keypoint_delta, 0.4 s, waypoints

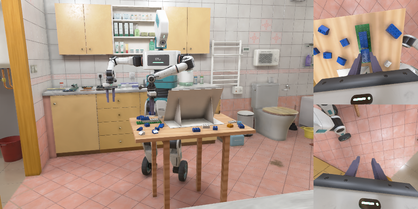R -437 370 2084, 0 100 0, -80 0 -60, 46. L -42 394 1685, 0 100 1, -22 0 97, 30. Base. Camera 475, 0 19 98, 100 1 0

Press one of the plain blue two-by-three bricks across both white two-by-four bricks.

R500500500 L501504499507500470492499528 B500500500
